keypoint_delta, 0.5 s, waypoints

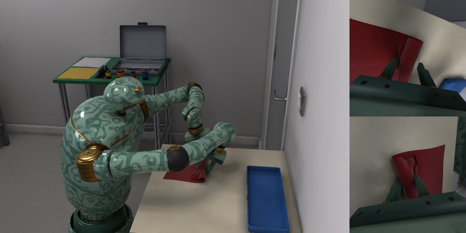R 94 907 1334, -42 91 8, -89 -42 15, 36. L 108 906 1453, 27 96 -5, 95 -27 -16, 54. Base. Camera 933, -1 44 90, 100 3 0

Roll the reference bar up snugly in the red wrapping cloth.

R437490511618494478622550477 L566490489380539520379464520 B500500500
